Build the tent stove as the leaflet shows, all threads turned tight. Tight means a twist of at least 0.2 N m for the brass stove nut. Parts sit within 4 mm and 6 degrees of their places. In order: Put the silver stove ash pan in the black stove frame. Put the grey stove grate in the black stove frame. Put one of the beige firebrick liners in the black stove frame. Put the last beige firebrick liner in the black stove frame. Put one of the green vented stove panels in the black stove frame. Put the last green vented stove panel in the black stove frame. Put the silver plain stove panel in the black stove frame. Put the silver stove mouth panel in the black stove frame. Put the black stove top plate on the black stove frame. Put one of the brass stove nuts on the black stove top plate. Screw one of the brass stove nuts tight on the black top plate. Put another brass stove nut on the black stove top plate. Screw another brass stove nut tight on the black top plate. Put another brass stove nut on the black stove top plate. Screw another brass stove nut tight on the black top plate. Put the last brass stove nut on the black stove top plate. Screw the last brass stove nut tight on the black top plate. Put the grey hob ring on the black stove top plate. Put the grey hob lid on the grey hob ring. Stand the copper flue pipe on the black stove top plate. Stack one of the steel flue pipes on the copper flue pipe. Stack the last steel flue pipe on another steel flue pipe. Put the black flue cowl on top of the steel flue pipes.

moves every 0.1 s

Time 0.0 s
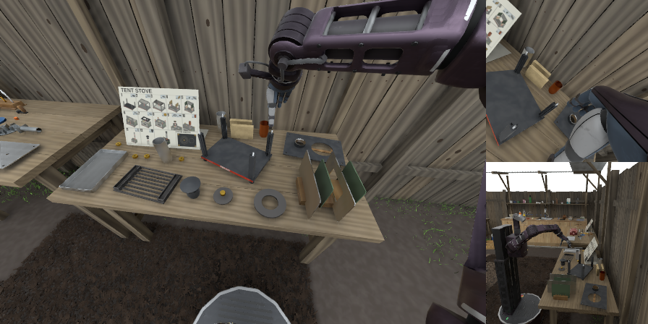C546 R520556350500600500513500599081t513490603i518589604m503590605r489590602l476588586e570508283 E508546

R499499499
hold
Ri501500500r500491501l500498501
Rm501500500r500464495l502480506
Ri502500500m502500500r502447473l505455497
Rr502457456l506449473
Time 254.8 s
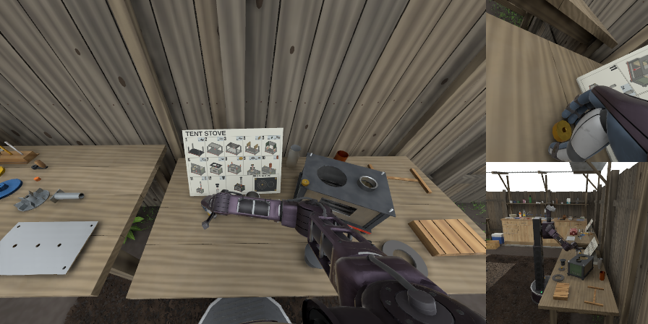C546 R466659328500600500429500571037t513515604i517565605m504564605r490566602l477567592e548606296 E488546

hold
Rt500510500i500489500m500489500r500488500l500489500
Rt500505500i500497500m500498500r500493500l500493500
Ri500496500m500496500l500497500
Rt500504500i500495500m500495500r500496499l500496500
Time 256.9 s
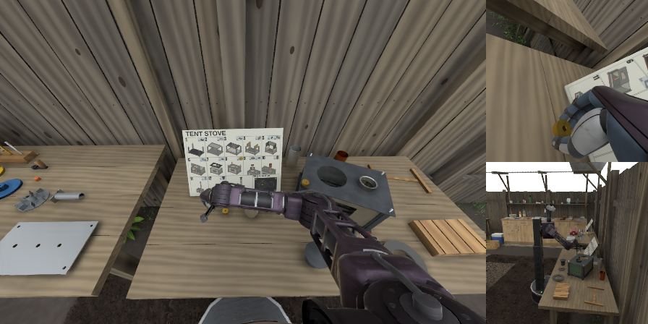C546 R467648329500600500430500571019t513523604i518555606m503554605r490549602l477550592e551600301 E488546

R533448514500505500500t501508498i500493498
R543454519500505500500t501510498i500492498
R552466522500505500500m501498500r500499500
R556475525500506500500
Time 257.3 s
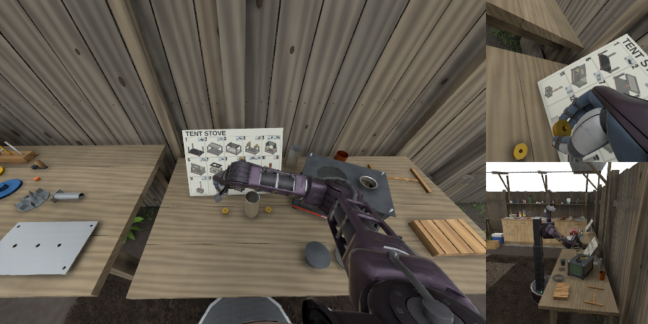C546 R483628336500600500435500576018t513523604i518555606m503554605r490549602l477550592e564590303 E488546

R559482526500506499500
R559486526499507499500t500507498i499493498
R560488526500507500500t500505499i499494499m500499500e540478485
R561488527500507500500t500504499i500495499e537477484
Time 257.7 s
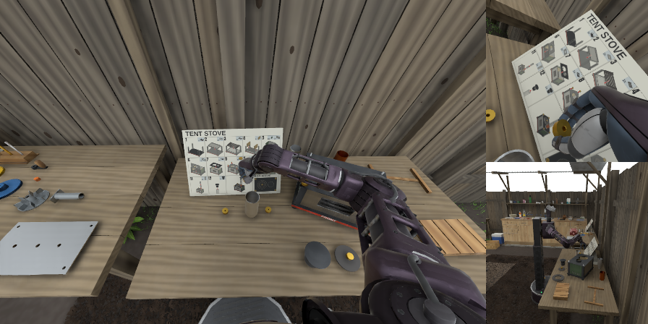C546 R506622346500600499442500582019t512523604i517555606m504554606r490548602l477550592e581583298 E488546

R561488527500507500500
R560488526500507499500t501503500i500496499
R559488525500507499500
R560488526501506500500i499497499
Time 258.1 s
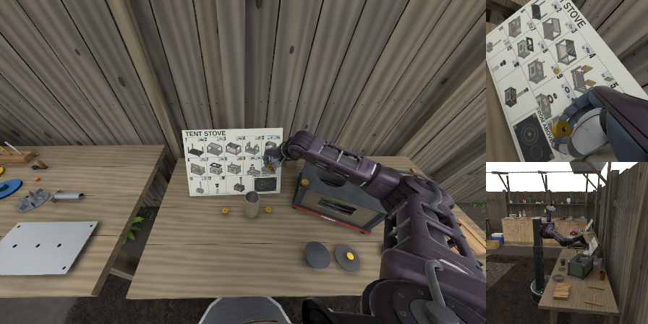C546 R530617357500600499450501587020t512522605i518555606m504554606r490548602l477550592e592575292 E488546

R560488526500506500500t501503499m500500499
R561488526500506500500
R560488526500506500500
R560490526501505499500t500505499i500497499
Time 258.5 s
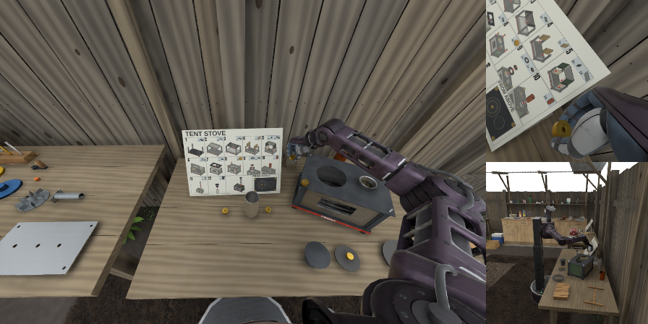C546 R554613367499600499457500590020t513522605i517555606m504554605r490548602l477550592e597571288 E488546

R553494523501504499500t501509498i500495499m500499500
R544497519501503499500t501512497i500493498m500498500
R530501513500502500500t501512497
R518504508t501510498
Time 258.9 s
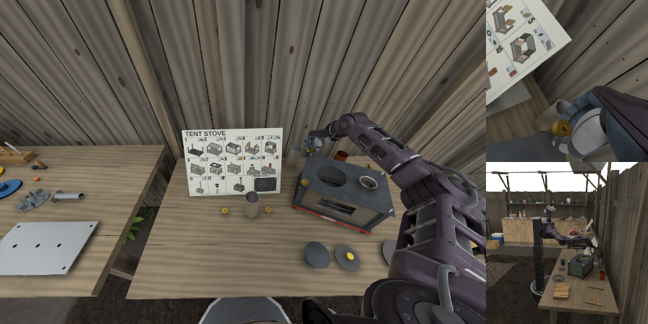C546 R572612375500600500461500592019t512523604i518555606m504554605r490548602l477550592e596570290 E488546

R507504503500501499500t501509498
Rt501508498i500494498
Rt501506498
Rt501505499i500495499
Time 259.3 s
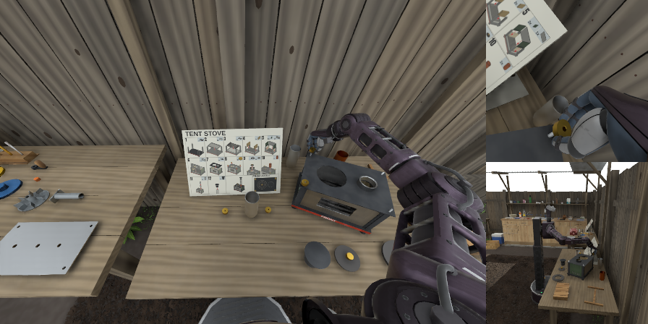C546 R574613377500600500462500592019t512523604i518555606m504554605r490548602l477550592e595570290 E488546

Rt501506499
R499500499t501511497i499493498
R499502499
R499504499t501509498l500499500
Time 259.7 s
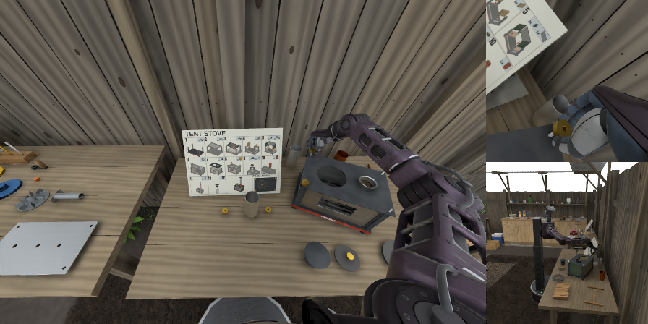C546 R574613376501600500462500592018t512523604i518555606m504554605r490548602l477550592e595570290 E488546

R499504499500500501500
R499503499
R499503499
R499503499
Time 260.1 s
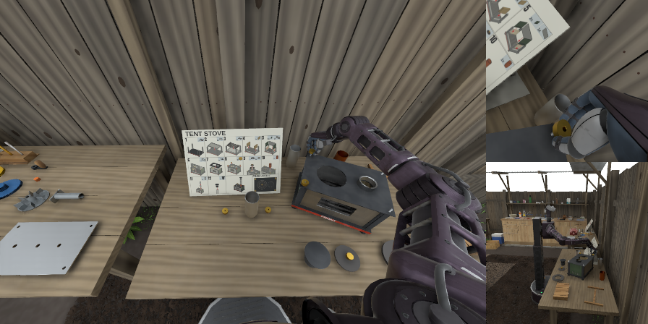C546 R574615376500600500462500592019t512523604i517555605m504554605r490548602l477549592e595571290 E488546

R499504499
R499504499
R499504499
hold
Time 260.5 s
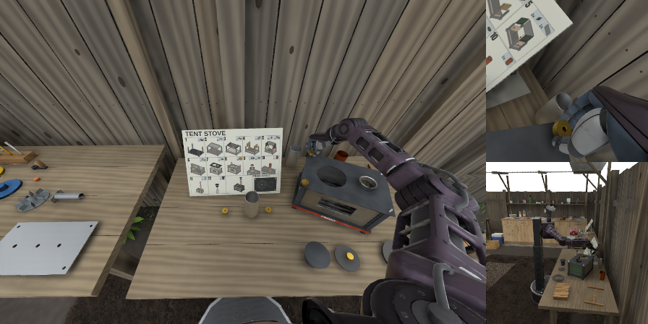C546 R574617376500600500462500592019t512523604i517555605m504554605r490548602l477549592e595572290 E488546

hold
hold
R500501497t501504499i500497499m500499499
R501502496t501500500i500499500m500499500
R507502495t500498500i500502500m500502500r500502500l500502500
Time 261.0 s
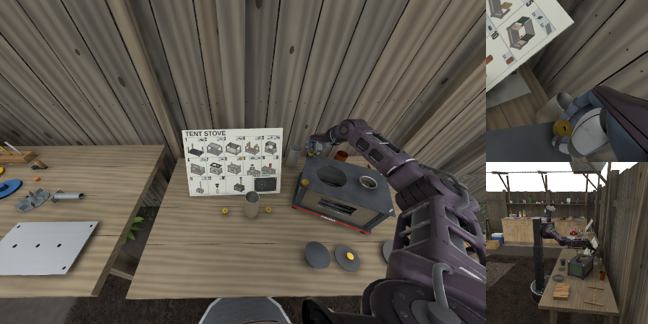C546 R574618376499600500462500592019t513523604i518556606m503554605r490548602l477549592e595572289 E488546

R512501497t500496500i500502500m500503500r500503500l500503500e504495496
R514500503t500497500r500503500l500503500e498497503
R511499509m500501500
R505499508i500497499
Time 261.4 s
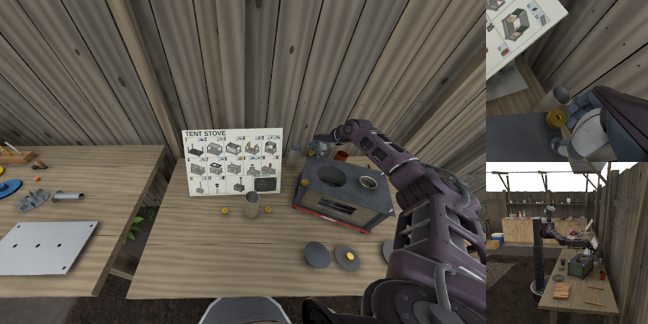C546 R579618377499600500462500592025t513520604i518559606m503557605r490551602l476552592e594571291 E488546

R499499505m500501500r500507500l500508500
R490499503t500501500i500499500
R480499502
R471499496
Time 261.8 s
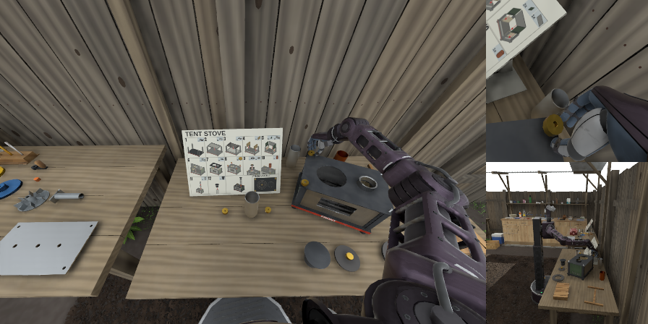C546 R576618379500600500462500592025t512520604i518558605m503558605r490557602l476559592e592572293 E488546

R466499489
R467499482
R478499480t507509500
R499499483t502503500
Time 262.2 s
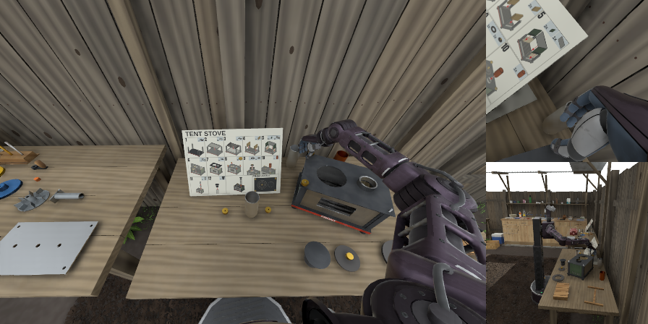C546 R566618374500600500462500592025t513521604i518558606m503558605r490558602l476560592e595572289 E488546

R516500489500500500500
R528499501t499499500
R533500510
R531500516
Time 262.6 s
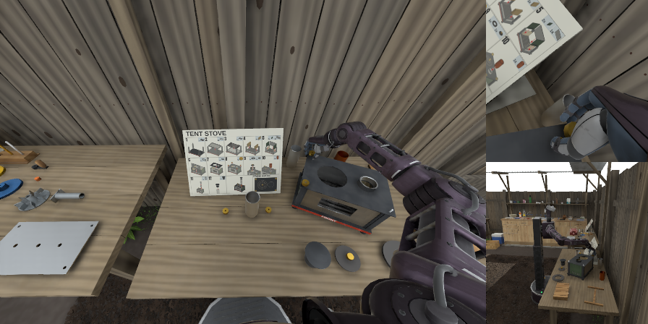C546 R574618374500600500461500592027t513521605i518558606m504563607r490560602l476560592e598571288 E488546

R522500517m499494499
R503499514m500497499
R483499508
R469499498
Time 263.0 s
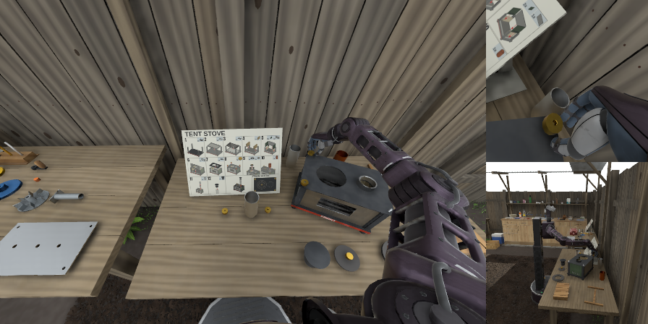C546 R577618379499600500462500592024t513521605i518558606m503557605r490558602l476560592e592572292 E488546

R465499489e505498496
R468499482t506505500
R479499481t506509499m500501500
R499500483t502503500
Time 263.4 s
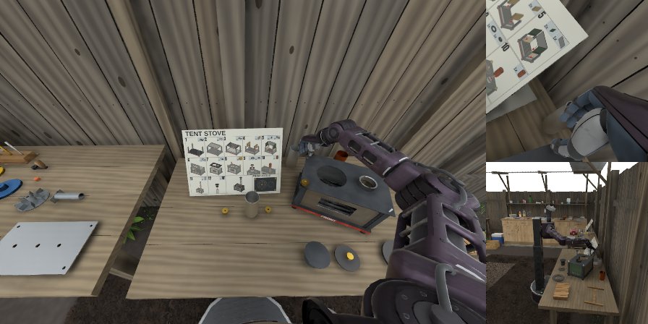C546 R566618375500600500462500592025t512520605i518558606m504557605r490558602l476560592e595571290 E488546

R516499490t500501500
R528499500t499499500
R533500509
R531500516r499494499
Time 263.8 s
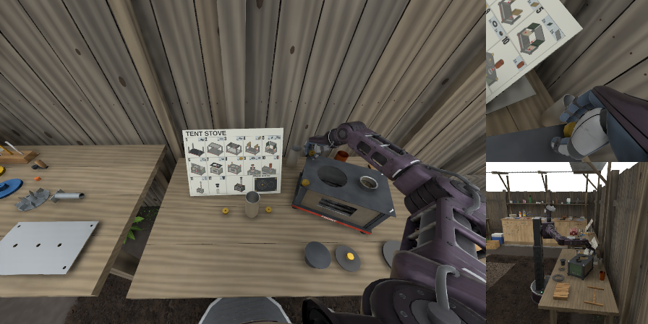C546 R574618374500600500461500592027t513521604i518558606m504563606r490560602l476560592e598570288 E488546

R522500518m499494499
R503499514i499495499
R483499508
R469499498
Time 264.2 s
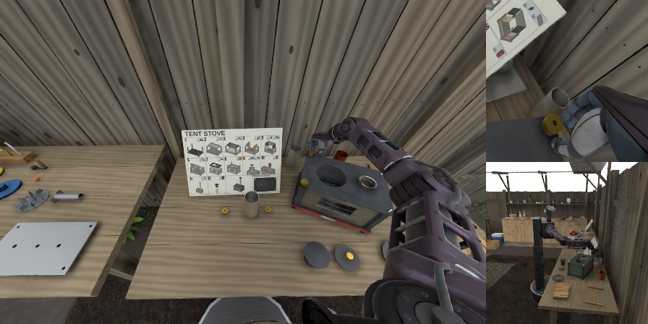C546 R576618379500600500462500592024t512521604i517557605m503558605r489558602l476560592e592571292 E488546

R465499489
R468499482t506505500
R478499480t507509499
R499500484t502503500
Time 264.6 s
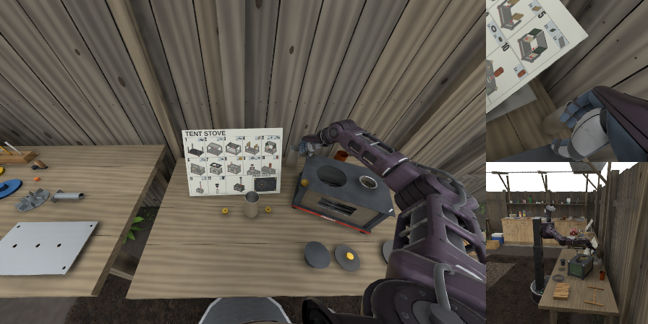C546 R566618375500600500462500592025t512520605i517557605m503557605r489558602l476560592e595571290 E488546

R516500490
R528499500t499499500
R534499509r500499500
R531500516r500494499
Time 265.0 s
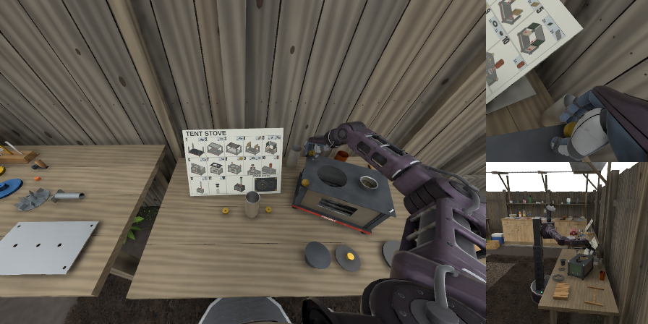C546 R574618374500600500461500592027t513521604i517557605m504563606r489560602l476560592e598571287 E488546

R522500518
R503499514
R484498508
R469499498e499498501
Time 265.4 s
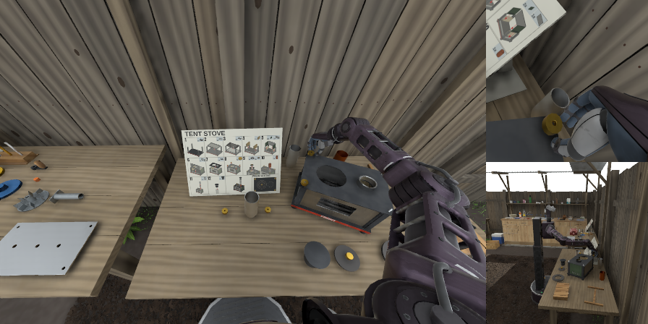C546 R577618379499600500462500592024t513521604i517557605m503558605r490558602l476560592e592572292 E488546

R466499490
R473499490t506504500
R485499495t507509500
Rt502504500
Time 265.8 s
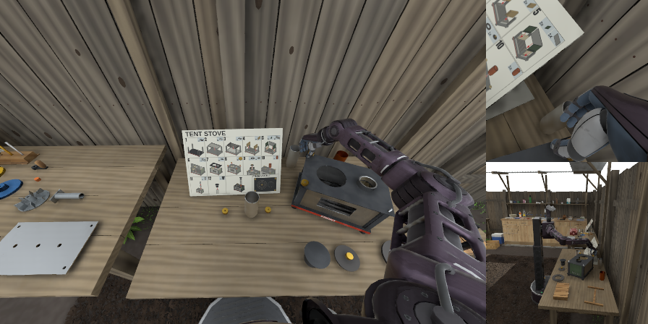C546 R567618377500600500462500592025t512519604i517557605m503558605r490558602l476560592e594571292 E488546

Rt500501500
hold
hold
hold
hold
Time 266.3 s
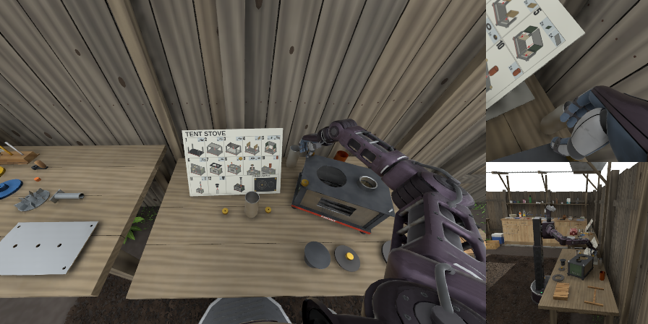C546 R567618377500600500462500592023t513521604i517557605m503558605r490558602l476560592e594571291 E488546

hold
R495499490
R492499483
R501499483
R514498490
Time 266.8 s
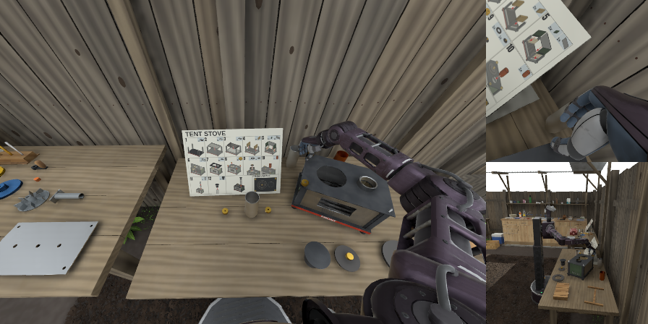C546 R566618372500600500462500592023t513521604i517557605m503558605r490558602l476560592e597571288 E488546

R527499500
R534500509
R532500516
R522500518
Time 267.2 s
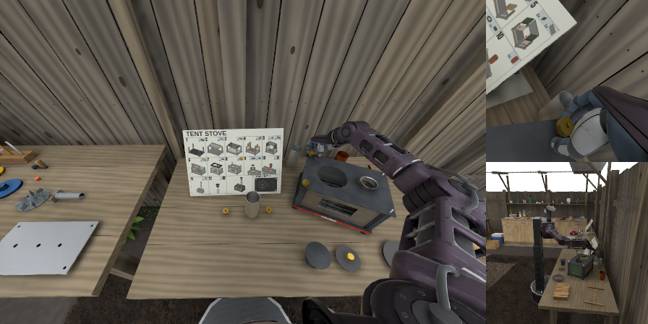C546 R577618375499600500461500592027t513521604i518562606m503560606r490558602l476560592e597570288 E488546

R503500514
R484498508
R470499498
R466498489
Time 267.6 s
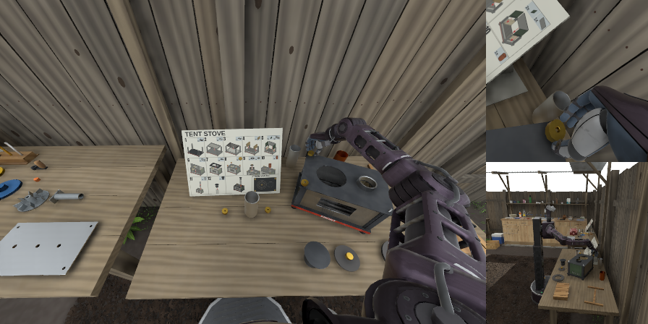C546 R574618379500600500462500592028t508517605i517557605m503558605r490558602l476560592e593571292 E488546

R468499482
R479499480t505508499
R498500484t501502500
R515499490
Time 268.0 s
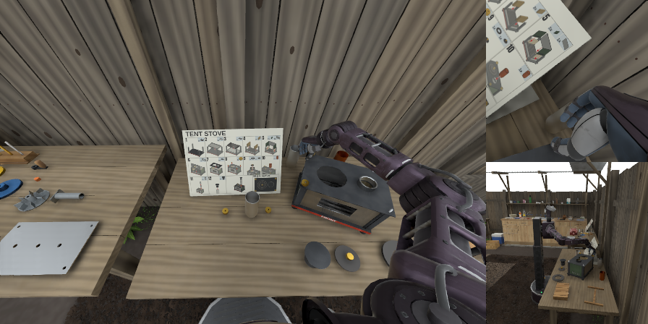C546 R566618372500600500462500592023t513521604i517557605m503558605r490558602l476560592e597571288 E488546

R528499500
R534500509r500499500
R532500516r499493499
R522500518
